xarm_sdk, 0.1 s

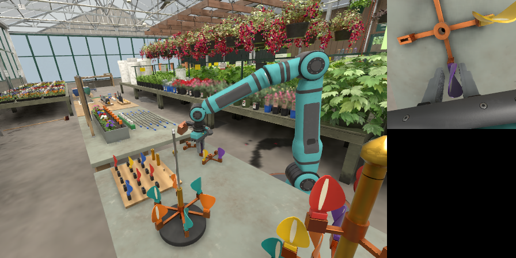R 328 -498 43, -6 0 -100, 100 -2 -6, 26. Base. Camera 1072 18 509, -75 -56 -35, -58 81 -5
arm.set_servo_cartesian([327.9, -498.0, 42.8, -176.7, 0.2, 88.8])
arm.set_gripper_position(202)
base.move(0.0, 0.0, 0.0)

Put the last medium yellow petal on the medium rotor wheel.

arm.set_servo_cartesian([328.4, -497.5, 80.6, -176.7, 0.2, 88.8])
